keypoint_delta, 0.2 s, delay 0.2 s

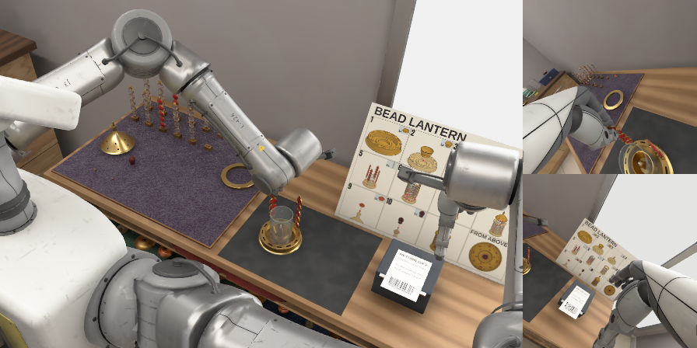R 318 618 567, 0 100 0, 50 1 86, 104, tips 9 -10 133, 25 112 135, 6 113 135, -11 113 131. L 40 808 857, -2 100 2, 45 2 -89, 0, tips 17 -41 134, 18 -57 135, 7 -49 68, -11 -47 60. Base. Camera 939, 1 67 75, 100 -2 0

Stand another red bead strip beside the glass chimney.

R500500500t500500500i500500500m500500500r500500500 L500502501501500500501500500t502474489i505524488m500501500r500500500 B500500500
